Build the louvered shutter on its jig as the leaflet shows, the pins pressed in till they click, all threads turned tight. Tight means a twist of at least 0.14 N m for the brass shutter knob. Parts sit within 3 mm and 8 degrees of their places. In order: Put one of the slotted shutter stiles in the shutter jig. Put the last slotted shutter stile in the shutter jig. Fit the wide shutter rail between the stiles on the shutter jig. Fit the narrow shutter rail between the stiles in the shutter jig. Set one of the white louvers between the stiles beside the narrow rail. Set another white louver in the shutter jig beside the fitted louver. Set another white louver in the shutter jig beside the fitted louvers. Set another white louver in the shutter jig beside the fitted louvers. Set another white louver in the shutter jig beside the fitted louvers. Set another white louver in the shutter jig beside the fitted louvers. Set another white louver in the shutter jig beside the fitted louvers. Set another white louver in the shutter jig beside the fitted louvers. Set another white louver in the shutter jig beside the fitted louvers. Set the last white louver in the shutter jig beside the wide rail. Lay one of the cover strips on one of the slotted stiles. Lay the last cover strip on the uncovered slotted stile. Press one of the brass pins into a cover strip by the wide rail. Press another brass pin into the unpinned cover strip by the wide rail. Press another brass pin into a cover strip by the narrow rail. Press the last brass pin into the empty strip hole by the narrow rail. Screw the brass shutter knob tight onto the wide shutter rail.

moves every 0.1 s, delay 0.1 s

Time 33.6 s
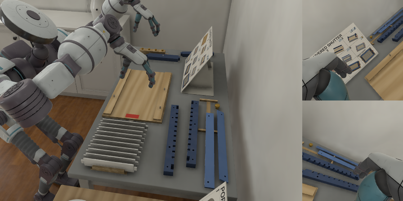C536 R486655507500600500592500461119t521486652i530630654m506630655e408620418 L493663662500600501408500539119t521514652i530370654m506370654e400686716

hold
R500499500 L500499500
R500495500e504505500 L500495500e503500499
R499490501e507507501 L500491500e505497498
R499486501e507504502 L500486500e505493498
R500483500e505499502 L499483500e505489498
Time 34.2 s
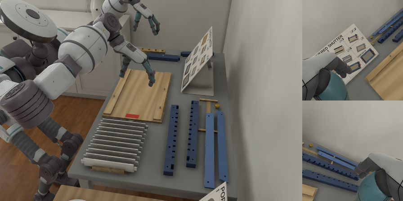C536 R486653507500600500592500461119t521486652i530630654m506630655e409622418 L493661662500600501408500539119t521514652i530370654m506370654e401686715

R500479500e504494502 L499479500e505485499
R500475500e503491503 L500476500e506482499
R500472500e503490504 L500472500e508480499
R500475500e503489504 L500474500e506481499
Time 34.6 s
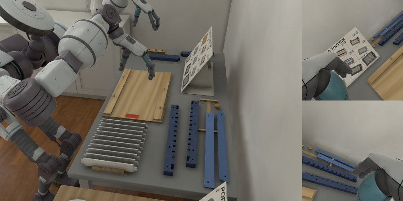C536 R486644507500600500592500461119t521486652i530630654m506630655e411620419 L493652662500600501408500539119t521514652i530370654m506370654e404680715

R500477500e502488503 L500476499500500499500e504481499
R500479500e501487503 L500479500e502481499
R500479500500500499500e500486502 L500480500e502482500
R500483500e500487502 L500483500e502484499
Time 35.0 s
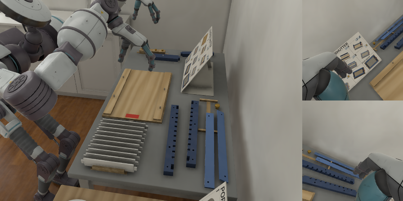C536 R486635507500600500592500461119t521486652i530630654m506630655e412615420 L493643662501600500408501539119t521514652i530370654m506370654e406671714

R500479500e501486503 L500479500e503481499
R500476500e501484503 L500476500e503479499
R500475500e500482503 L500475499e503477499
R499476500e500482503 L500476500e503478499
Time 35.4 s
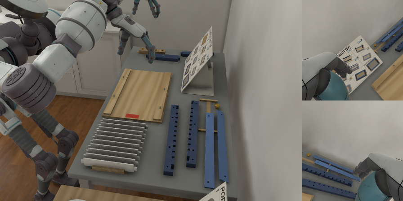C536 R486624507500600500592500461119t521486652i530630654m506630655e412609421 L493633662501600500408501539119t521514652i530370654m506370654e407664714

R499475500e500481503 L500475500e503478500
R500479500e499483503 L500479500e501481500
R500480500e499484503 L500481500e501482500
R500482500e499485503 L500482500e500483499
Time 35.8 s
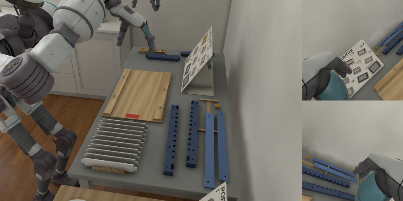C536 R486615507500600500592499461119t521486652i530630654m506630655e412601422 L493623662501600500408501539119t521514652i530370654m506370654e408655714

R500479500e499483503 L500479500e501481499
R499474500499500499500e499480504 L500475500e501478499
R499473500e498479504 L499474500e501476500
R499477501e497480503 L499477500e499478500
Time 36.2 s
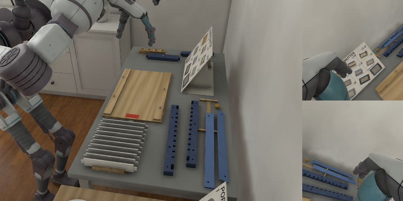C536 R486605507501600499592499461119t521486652i530630654m506630655e411594424 L493614662501600500408501539119t521514652i530370654m506370654e409646713

R500478501e496480503 L500477500e499478500
R500475501e495479504 L500475500499500499500e499477500
R500475500e495479504 L500475500e499477500
R499478500e494482504 L499479500e498479500
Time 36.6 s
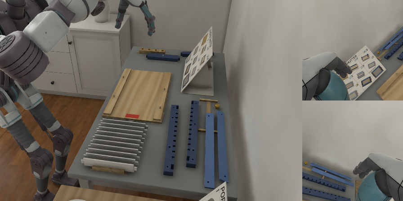C536 R485595507501600499592498461119t521486652i530630654m506630655e410585425 L493604662502600500408501539119t521514652i530370654m506370654e408637713

R499479500e493482504 L499479500e498477500
R500479500e492482505 L500479500e497477501
R500481500e491483506 L500480500e497477501
R501482500e490484507 L501482500e496477501
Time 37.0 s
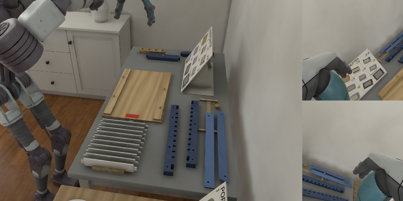C536 R485586507501600499592499461119t521486652i530630654m506630655e407578427 L492595662502600500408502539119t521514652i530370654m506370654e407627714

R501486500e488486507 L501485499501500500500e495479501
R501492499500500501500e490493506 L501490499e496483501
R502497499501500501500e495501506 L501495499500500501500e499490500
R503503499501500501500e501509504 L502500499500501501500e502497499
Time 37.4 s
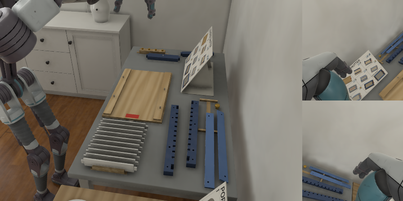C536 R485580507501600499592499461119t521486652i530630654m506630655e403572431 L493589662501600500408501539119t521514652i530370654m506370654e406618714

R503503499e503508502 L503501499e503501499
hold
hold
hold
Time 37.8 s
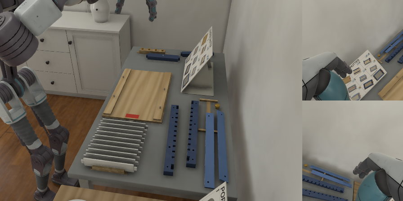C536 R487582507499600500592501461119t521486652i530630654m506630655e403575431 L494590661500600501408500540119t521514652i530370654m506370654e406618714

hold
B500502501
B502505503
B504511506
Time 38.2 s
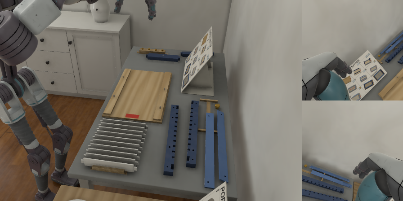C536 R486581507500600500592500461119t521486652i530630654m506630655e403575432 L493589662500600501408500540119t521514652i530370654m506370654e406618714

B507516510
B508522513
B510526515
B511530517
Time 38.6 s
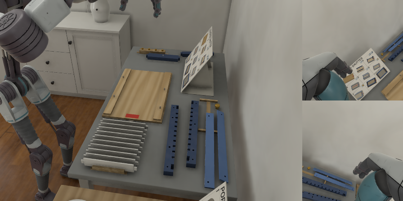C536 R492581515500600500593500463119t521486652i530630654m506630655e411575438 L495589670501600501407500537119t521514652i530370654m506370654e407618721

B512533519
B513535520
B514537521
B514539522
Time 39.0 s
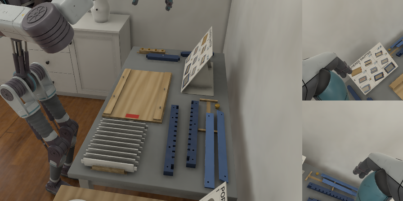C536 R504581534500600500595500468119t521486652i530630654m506630655e427575453 L499589689500600501405500532119t521514652i530370654m506370654e408618735

B514539523
B514539523
B514538522
B513536521
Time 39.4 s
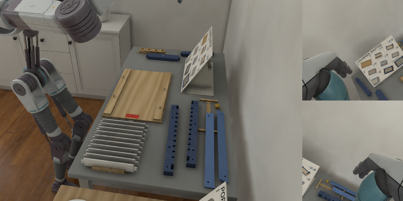C536 R517581559500600500597500474119t521486652i530630654m506630655e446575472 L502589713500600501404500526119t521514652i530370654m506370654e408618752

B512533519
L499499499 B511530517
B510526515
B508522513
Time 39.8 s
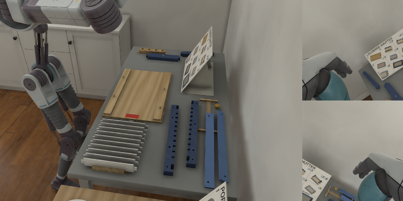C536 R526581578500600500598500479119t521486652i530630654m506630655e461575489 L503589731500600500402500521119t521514652i530370654m506370654e407618767

B506517510
B505512507
B503507504
hold
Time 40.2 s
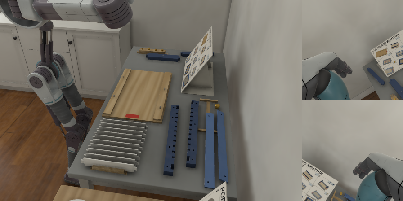C536 R532581592500600499599500483119t521486652i530630654m506630655e468575499 L504589744500600500402500518119t521514652i530370654m506370654e407618775

hold
hold
hold
hold
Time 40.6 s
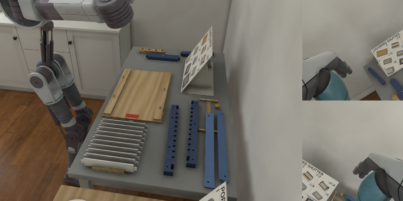C536 R532581592500600500599500483119t521486652i530630654m506630655e469575500 L503589744500600501402500518119t521514652i530370654m506370654e406618776

hold
R500515489t500503501i500497501m500497500e488492481 L495516493500501500500t500497501i500503501m500503500
R499530475t500506501i500494501m500493500e477488464 L489532484500503500500t500494501i500506501m500507500
R498543462t500509501i500491501m500490500e473502457 L483545476500508500500t500491501i500509501m500510500
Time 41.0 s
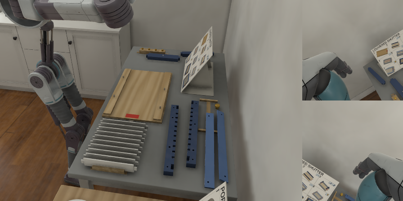C536 R532583592500600500599500483119t521487652i530629654m506630654e467574498 L503591744501600501402500518119t521513652i530371654m506370654e406620775

R498548458t500510500i500490500m500489500e474521459 L481548472500513500500t500490500i500510500m500511500
R499552457t500511500i500490500m500489500e474532461 L481554472500518500500t500490500i500510500m500511500
R500552459t500511500i500490500m500489500e473532463 L482555473499522501500t500489500i500510500m500511500
R500550462t500511500i500490500m500489500e473533468 L482553475499523501500t500489500i500510500m500511500
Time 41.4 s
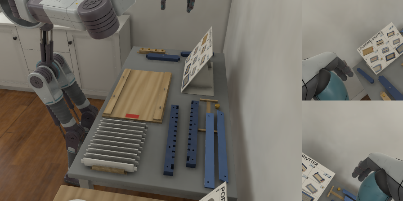C536 R531602576500600500599500483097t522499653i530616655m506617654e456579481 L496611734501600501406501534097t522501653i530384655m506383654e400641768

R499546464500499500500t500511500i500489500m500489500e473535472 L483549476500523501500t500489500i500511500m500511500
R498546463t500511500i500489500m500489500e471532473 L482550476500523501500t500489500i500511500m500511500
R498551460t500511500i500489500m500489500e468528472 L481553474499524501500t500489500i500511500m500510500
R499553458t500510500i500490500m500490500e466525473 L481555473499524501500t500493500i500504500m500502500
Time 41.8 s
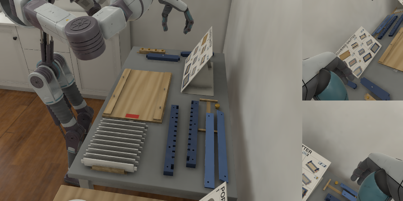C536 R531622560500600500599500484070t522513653i530603655m506603655e445593469 L488632724501600501422500563070t522488653i530397655m506397654e392657760

R499552459t500507500i500495500m500495500e465523475 L481554473500525500500t500502500m500501500
R499552459500499500500t500502500i500496500m500497500e465521477 L481555474500524500500t500501500i500502500m500502500
R499552459t500502500e465519479 L482555474499523501500t500498500
R499552458t500504499i500494499m500497499e466517481 L483555476499519501500t501482498i500512498m500505499e471504495
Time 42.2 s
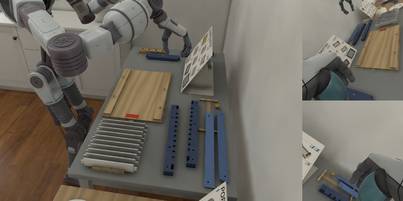C536 R530644543499600500599500485052t522522653i530594655m506594654e431603459 L480655713501600501449500586062t522484653i530402655m506401655e382668751

R499552459t500499500i500500499m500499500e468515484 L484553478500514501500t500499500i500501500m500501500e468497500
R498552459t499500500i500501500e469515486 L486546483500508501500t500501500e473501496
R498552459500500499500t500499500e471514488 L491535489500504500500
R499553459e473512489 L496520494
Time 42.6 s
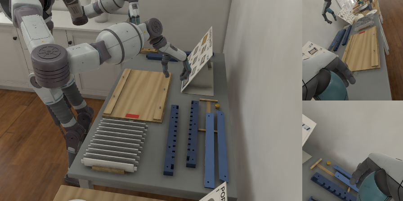C536 R529665526499600500599501485049t521523653i530592654m506592654e418609452 L474677704500600500468500595052t522478653i530406655m506405654e371670749

R500553459500499500500 L499509498
R499553460
R499554461
R498554463500500499500e485512497
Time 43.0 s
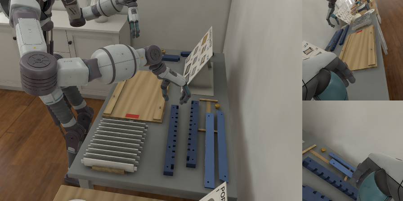C536 R528687509499600500599501486049t521523653i530593655m506593654e408614449 L473682703500600500470500595055t522480653i530405655m506404654e368671747

R499553465e490511499
R499547474
R500539484
R500523494
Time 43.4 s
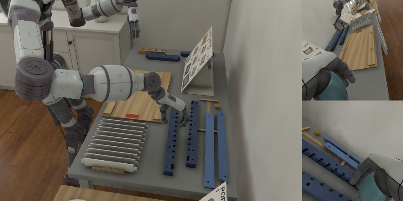C536 R527709495499600500599501487049t521523653i530593655m506593654e404619449 L473682703500600500469500595055t522480653i530405655m506404654e368671747

L500500500
R500501501
hold
hold
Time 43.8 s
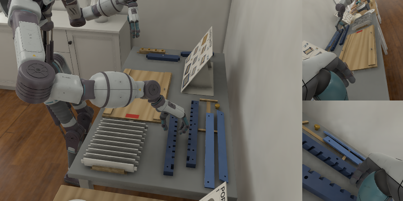C536 R527715494500600500599500487049t521523653i530593655m506593654e404622450 L473682702500600500469500595055t522480653i530405655m506404654e368671747

hold
R499504498
R497508496
R497513497
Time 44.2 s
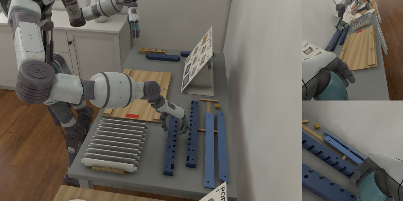C536 R527716493500600500599500487049t521523653i530593655m506593654e404622450 L473682703500600500469500595055t522480653i530405655m506404654e368671747

R499515498
R500516500
R500514500
R500509500
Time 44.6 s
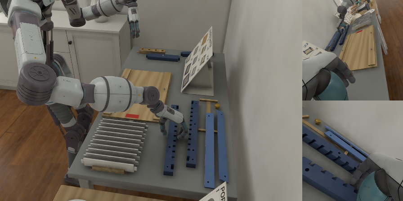C536 R526722493500600500599500487049t521523653i530593655m506593654e404625450 L473682702500600500469500595055t522480653i530405655m506404654e368671747

R500506500
hold
hold
hold
